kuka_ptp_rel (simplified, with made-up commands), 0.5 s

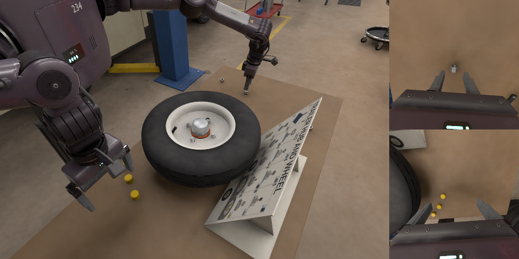R joints 133 66 -134 136 -76 10 -11, 338 -259 221, -1 1 -100, -25 -97 0, 110. L joints 83 36 -127 31 -66 31 -92, 557 493 57, -9 0 -100, -8 -100 0, 45. Torso joints 785. Base. Camera 624 -442 664, -25 66 -71, 95 32 -4

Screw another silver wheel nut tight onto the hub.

R: PTP_REL {A1 0.04, A2 0.08, A3 -0.01, A4 0.09, A5 -0.03, A6 -0.04, A7 0.02}
L: PTP_REL {A1 -7.15, A2 -6.47, A3 -6.19, A4 -11.08, A5 6.06, A6 8.90, A7 2.71}
